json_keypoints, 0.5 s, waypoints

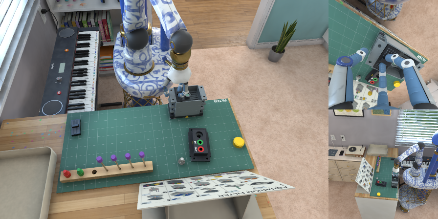R 349 154 148, 0 3 -100, -2 100 3, 35, tips 0 -48 151, 14 7 148, -12 5 148. Base. Camera 959 6 873, -59 9 -81, 12 99 2
{"arm": {"points": [348.6, 150.2, 267.7, 349.6, 126.4, 146.9, 348.2, 181.3, 148.6], "thumb": [0.0, -48.1, 151.1], "index": [13.6, 6.7, 148.0], "middle": [-12.1, 5.0, 147.9]}, "base": [0.0, 0.0, 0.000]}

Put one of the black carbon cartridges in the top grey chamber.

{"arm": {"points": [348.3, 150.7, 250.8, 349.2, 128.2, 130.0, 348.0, 180.5, 131.7], "thumb": [0.0, -49.0, 151.1], "index": [11.3, 6.5, 147.4], "middle": [-9.5, 4.5, 146.6]}, "base": [-0.1, 0.2, 0.000]}
